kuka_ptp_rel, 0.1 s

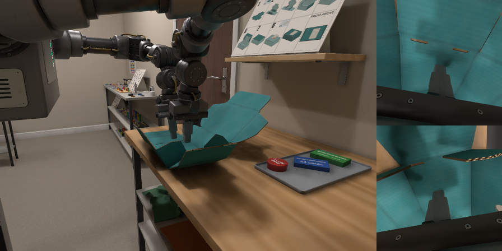R joints 100 16 -111 106 -62 4 91, 490 -81 72, 1 14 -99, -100 3 0, 0. L joints 89 14 -100 100 -71 -3 82, 498 55 41, 2 -15 -99, 100 -4 3, 0. Torso joints 690. Base. Camera 201 -706 297, 41 87 -26, 91 -43 0

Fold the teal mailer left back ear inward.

R: PTP_REL {A1 -1.15, A2 -0.13, A3 -0.56, A4 -1.03, A5 0.73, A6 -0.47, A7 -0.75}
L: PTP_REL {A1 0.58, A2 4.51, A3 0.60, A4 2.84, A5 1.59, A6 -1.92, A7 -3.78}
